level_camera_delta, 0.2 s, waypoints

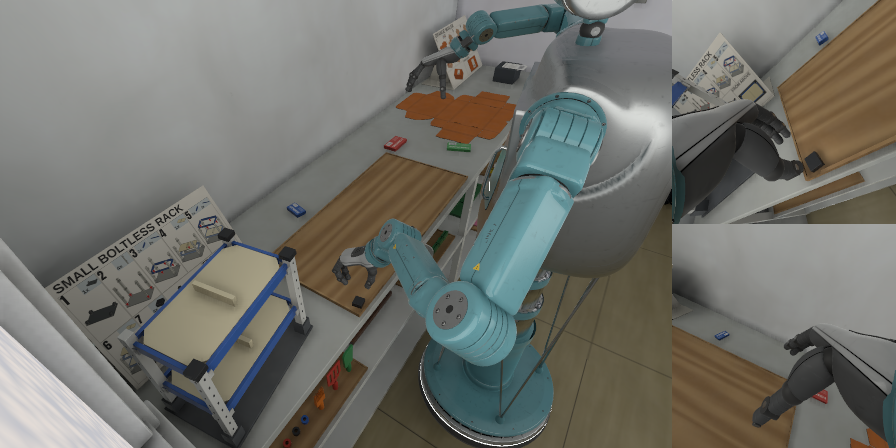R 251 481 1170, -25 92 -31, -80 -2 60, 96, tips 15 -12 123, 21 106 124, 4 106 125. L 8 735 631, -1 100 0, 90 1 -44, 41, tips 15 -19 124, 21 -75 125, 4 -75 125. Base. Camera 835, -4 65 76, 100 6 0

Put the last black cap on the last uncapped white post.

R500500500t500500500 L502525501499500499499t500500500i500500500m500500500 B500500500
